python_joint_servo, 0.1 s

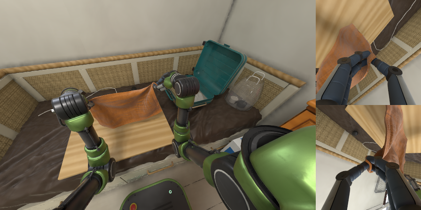R joints 2 28 141 1 -93 -133, 592 -175 365, 66 45 -61, -73 58 -36, 0, tips 0 -4 144, 12 4 146, -12 7 147. L joints -10 31 137 -30 -97 -154, 591 201 332, 58 0 -81, 68 54 49, 0, tips 0 8 145, 12 -4 146, -12 -6 148. Torso joints 237. Base. Head -18 46. Camera 110 -25 722, 66 -21 -72, -31 -95 0
right.servo_j([0.041, 0.497, 2.463, 0.009, -1.619, -2.329])
right.gripper.move(0.000)
right.move_thumb(0.000, -0.004, 0.144)
right.move_index(0.012, 0.004, 0.146)
right.move_middle(-0.012, 0.007, 0.147)
left.servo_j([-0.172, 0.534, 2.391, -0.517, -1.691, -2.689])
left.gripper.move(0.000)
left.move_thumb(0.000, 0.008, 0.145)
left.move_index(0.012, -0.004, 0.146)
left.move_middle(-0.012, -0.006, 0.148)
torso.move(0.237)
base.move(0.000, 0.000, 0.000)
head.move(-0.313, 0.803)

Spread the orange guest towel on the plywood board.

right.servo_j([-0.006, 0.410, 2.483, -0.102, -1.542, -2.327])
right.move_thumb(0.000, 0.023, 0.127)
right.move_index(0.012, -0.019, 0.134)
right.move_middle(-0.012, -0.018, 0.133)
left.servo_j([-0.176, 0.555, 2.390, -0.521, -1.699, -2.740])
left.move_thumb(0.000, -0.022, 0.127)
left.move_index(0.012, 0.018, 0.134)
left.move_middle(-0.012, 0.021, 0.133)
